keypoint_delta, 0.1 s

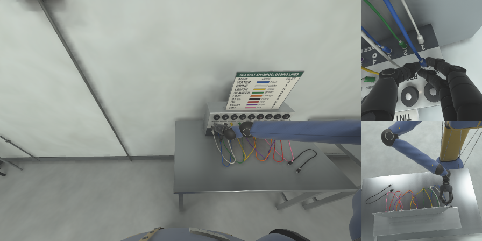R 297 705 672, 2 62 78, -94 -25 23, 0, tips 0 -14 176, 15 17 178, -15 0 175. Base. Camera 1745, 0 68 73, 100 0 0

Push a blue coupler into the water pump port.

R496499505502502500502502500t500510496i500483493m500499500 B500500500
